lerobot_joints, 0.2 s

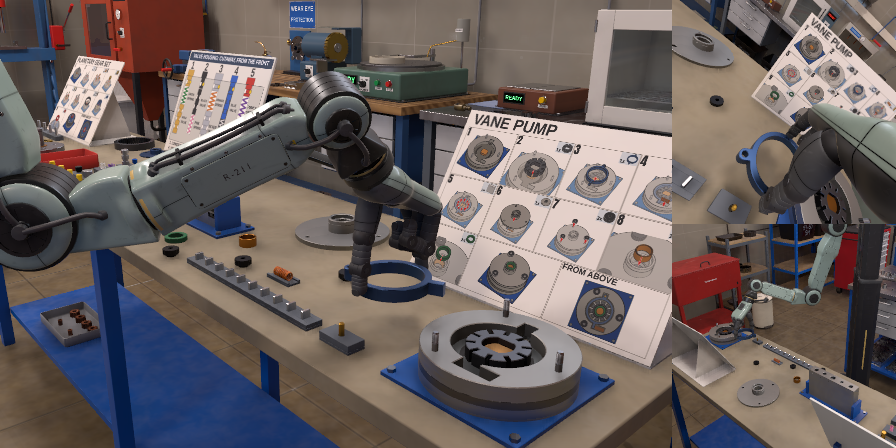R joints -18 13 102 19 -82 -29, 574 249 94, 0 0 -100, 65 76 0, 70, tips 19 -5 149, 20 116 150, 8 54 76, -14 52 67. Torso joints 693. Base. Camera 622 -575 430, -14 94 -31, 99 15 0
{"j1.pos": -18.4, "j2.pos": 12.7, "j3.pos": 101.5, "j4.pos": 18.5, "j5.pos": -82.0, "j6.pos": -28.6, "grip.pos": 61, "thumb_x.pos": 19.3, "thumb_y.pos": -4.6, "thumb_z.pos": 148.9, "index_x.pos": 19.6, "index_y.pos": 115.5, "index_z.pos": 150.1, "middle_x.pos": 8.0, "middle_y.pos": 53.7, "middle_z.pos": 76.1, "ring_x.pos": -13.6, "ring_y.pos": 52.1, "ring_z.pos": 67.5, "t1.pos": 692.9, "forward.pos": 0.0, "left.pos": 0.0, "turn_left.pos": 0.0}

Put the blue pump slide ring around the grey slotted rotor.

{"j1.pos": -18.8, "j2.pos": 11.5, "j3.pos": 104.1, "j4.pos": 13.2, "j5.pos": -80.7, "j6.pos": -20.0, "grip.pos": 48, "thumb_x.pos": 20.3, "thumb_y.pos": 16.0, "thumb_z.pos": 150.8, "index_x.pos": 20.5, "index_y.pos": 95.3, "index_z.pos": 151.8, "middle_x.pos": 8.0, "middle_y.pos": 53.7, "middle_z.pos": 76.0, "ring_x.pos": -13.6, "ring_y.pos": 52.2, "ring_z.pos": 67.5, "t1.pos": 693.0, "forward.pos": 0.0, "left.pos": 0.0, "turn_left.pos": 0.0}
